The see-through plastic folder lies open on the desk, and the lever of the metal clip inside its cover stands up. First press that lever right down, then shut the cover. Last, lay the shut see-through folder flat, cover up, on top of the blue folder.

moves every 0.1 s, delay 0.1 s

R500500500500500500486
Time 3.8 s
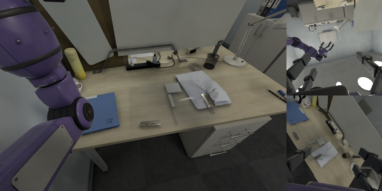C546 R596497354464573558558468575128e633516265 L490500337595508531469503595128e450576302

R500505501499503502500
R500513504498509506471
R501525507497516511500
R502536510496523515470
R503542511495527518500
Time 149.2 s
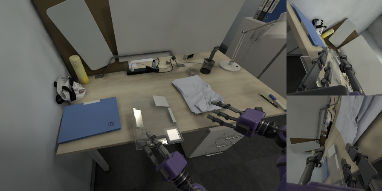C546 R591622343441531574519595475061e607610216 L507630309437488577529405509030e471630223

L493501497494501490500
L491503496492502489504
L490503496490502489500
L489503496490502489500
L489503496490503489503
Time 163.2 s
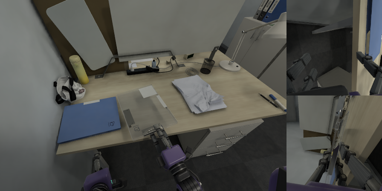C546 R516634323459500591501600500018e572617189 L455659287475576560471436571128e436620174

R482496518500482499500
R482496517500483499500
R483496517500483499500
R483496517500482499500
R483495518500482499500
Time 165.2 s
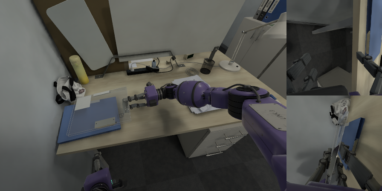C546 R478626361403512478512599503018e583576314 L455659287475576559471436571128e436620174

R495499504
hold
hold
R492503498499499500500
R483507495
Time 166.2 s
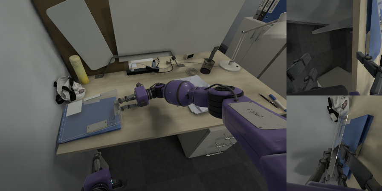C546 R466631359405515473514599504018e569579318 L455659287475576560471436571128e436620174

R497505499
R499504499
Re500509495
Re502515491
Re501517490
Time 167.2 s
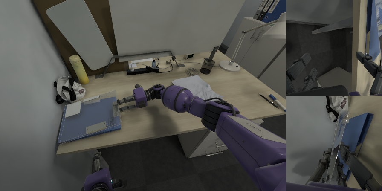C546 R465633359405515473514599504018e567591311 L455659287475576560471436571128e436620174

R500496500500500498540e503504497
R498494499501500495540
R496493499502500491540
R495494499504500487534
R495500499504500484500
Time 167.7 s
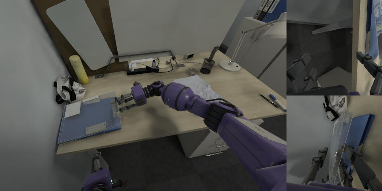C546 R463630359407525473524597507052e569591310 L455659287475576560471436571128e436620174

R495504499505500482500
R496506499505500482500
R497507499505500483500
R498508499505500483500
R498507500504500483500
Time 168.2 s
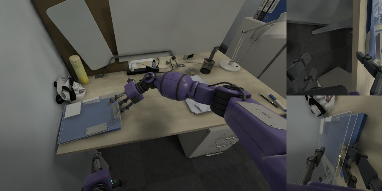C546 R461633358420556477554583515060e572578317 L455659287475576560471435571128e436620174

R498506500504500484500
R498506499504500487500
R501505500503500489500
R503505501502500492500
R505504502
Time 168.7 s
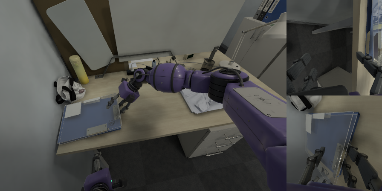C546 R461637358437576482573566520060e567566324 L455659287475576560471436571128e436620174

R506505501
R507505502
R507504502
R507503502
R509502502
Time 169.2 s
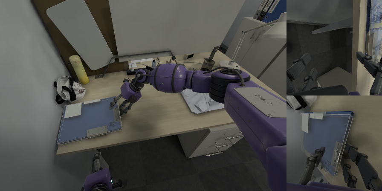C546 R464639359438577483574564521060e568566323 L455659287475576560471436571128e436620174

R511500503
R510500503
hold
hold
hold
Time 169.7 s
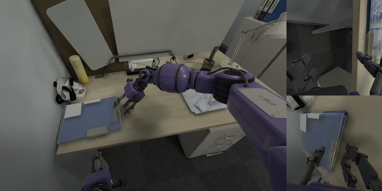C546 R468640360438576482574564520060e571566323 L455659287475576560471436571128e436620174

R506490501
R512479503500500499514
R517469503501504498500
R519465499500509498536
R518464497500513499500
R515467495500515499540
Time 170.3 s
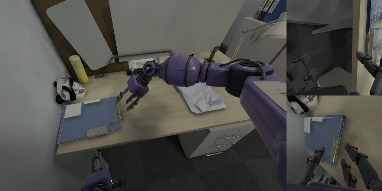C546 R475627360439578487576563516063e580557322 L455659287475576560471435571128e436620174

R513468494500515498540
R512469494499515498533
R510475495499513499500
R508483496500509500500e511481495
R504491498500504500500
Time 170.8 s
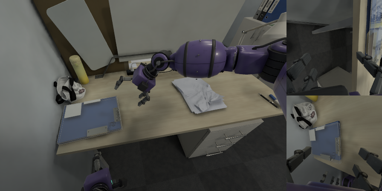C546 R482611358440580505579560494128e593542319 L455659287475576560471435571128e436620174

R501497500
hold
hold
hold
hold
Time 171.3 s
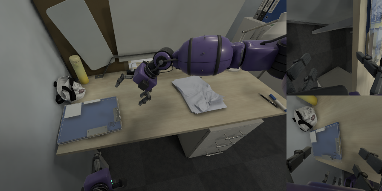C546 R483608357440580507579560491128e594539318 L455659287475576560471436571128e436620174

hold
hold
hold
hold
hold
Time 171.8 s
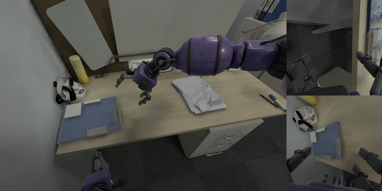C546 R483608357440580507579560491128e594539318 L455659287475576560471436571128e436620174

hold
hold
hold
hold
hold
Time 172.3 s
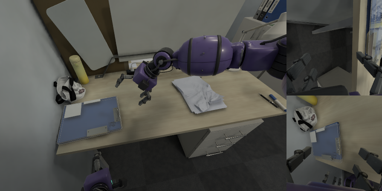C546 R483608357440580507579560491128e594539318 L455659287475576560471436571128e436620174

done
